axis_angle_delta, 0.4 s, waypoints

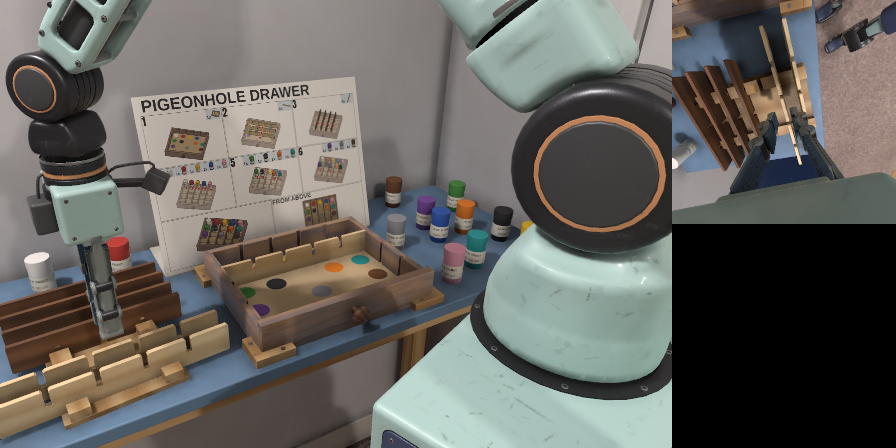R 510 149 98, -1 0 -100, -97 25 1, 24. Camera -44 377 489, 57 -69 -44, -76 -65 2

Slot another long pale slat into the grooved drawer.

position: -0.1 0.1 -4.1
